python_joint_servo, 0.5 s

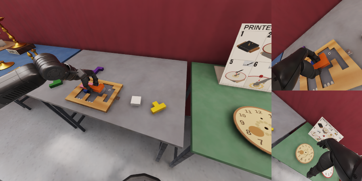R joints 31 113 32 115 -66 89 -145, 365 -344 1094, 0 0 -100, 100 0 0, 96, tips 15 -12 123, 21 106 124, 4 106 125, -13 107 122, -28 104 102. L joints 90 85 -68 117 72 -66 35, 498 387 827, 0 0 -100, -100 1 0, 19, tips 15 -29 124, 24 -63 126, 6 -64 125, -10 -43 56, -22 -42 51. Torso joints 129. Base. Head 17 33. Camera 202 27 1198, 64 25 -73, 29 -95 -7
right.servo_j([0.540, 1.980, 0.560, 2.003, -1.149, 1.559, -2.528])
right.gripper.move(0.096)
right.move_thumb(0.015, -0.012, 0.123)
right.move_index(0.021, 0.106, 0.124)
right.move_middle(0.004, 0.106, 0.125)
right.move_ring(-0.013, 0.107, 0.122)
right.move_little(-0.028, 0.104, 0.102)
left.servo_j([1.565, 1.477, -1.188, 2.049, 1.251, -1.152, 0.615])
left.gripper.move(0.019)
left.move_thumb(0.015, -0.029, 0.124)
left.move_index(0.024, -0.063, 0.126)
left.move_middle(0.006, -0.064, 0.125)
left.move_ring(-0.010, -0.043, 0.056)
left.move_little(-0.022, -0.042, 0.051)
torso.move(0.129)
base.move(0.000, 0.000, 0.000)
head.move(0.302, 0.580)

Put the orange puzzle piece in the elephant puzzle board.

left.servo_j([1.537, 1.490, -1.204, 2.058, 1.240, -1.113, 0.614])
left.gripper.move(0.004)
left.move_thumb(0.017, -0.046, 0.119)
left.move_index(0.022, -0.054, 0.123)
left.move_middle(0.005, -0.056, 0.122)
left.move_little(-0.021, -0.042, 0.051)
